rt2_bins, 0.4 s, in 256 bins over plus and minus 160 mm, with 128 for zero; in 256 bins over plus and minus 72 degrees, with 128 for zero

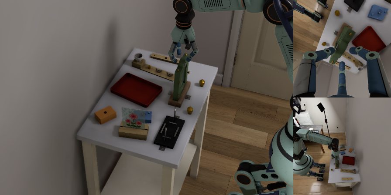R 472 -35 207, 0 0 -100, 100 5 0, 45, tips 0 -30 147, 26 15 146, -27 16 147. Base. Camera 43 1356 1315, 28 -68 -68, -92 -39 1

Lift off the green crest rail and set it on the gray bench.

0 127 128 127 128 128 128 174 128 128 128 128 128 128 128 128 128 128 128 128
